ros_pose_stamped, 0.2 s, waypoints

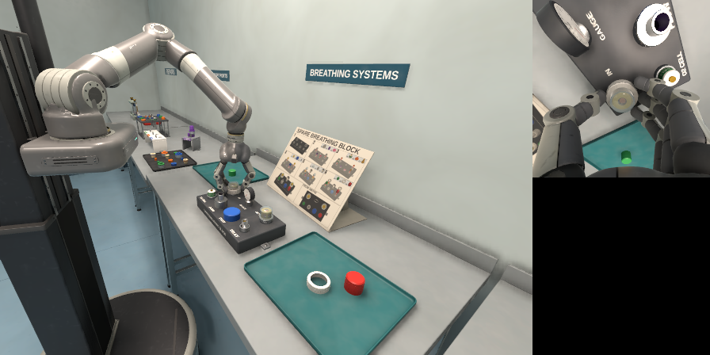R 486 80 82, -4 1 -100, -97 25 4, 54, tips 0 -37 176, 30 29 177, 0 40 179, -30 29 177. Base. Camera 355 -786 487, 26 88 -39, 96 -27 4
pose: {position: {x: 0.4860, y: 0.0802, z: 0.0818}, orientation: {x: 0.614, y: -0.789, z: -0.017, w: 0.015}}
gripper: {position: 0.0538}
thumb: {thumb_x: 0.0000, thumb_y: -0.0374, thumb_z: 0.1760}
index: {index_x: 0.0303, index_y: 0.0293, index_z: 0.1770}
middle: {middle_x: 0.0000, middle_y: 0.0397, middle_z: 0.1787}
ring: {ring_x: -0.0303, ring_y: 0.0293, ring_z: 0.1770}
base: {forward: 0.0000, left: 0.0000, turn_left: 0.000}

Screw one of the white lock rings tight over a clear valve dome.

pose: {position: {x: 0.4839, y: 0.0808, z: 0.0817}, orientation: {x: 0.680, y: -0.733, z: -0.013, w: 0.012}}
gripper: {position: 0.0612}
thumb: {thumb_x: 0.0000, thumb_y: -0.0414, thumb_z: 0.1760}
index: {index_x: 0.0303, index_y: 0.0343, index_z: 0.1770}
middle: {middle_x: 0.0000, middle_y: 0.0447, middle_z: 0.1787}
ring: {ring_x: -0.0303, ring_y: 0.0343, ring_z: 0.1770}
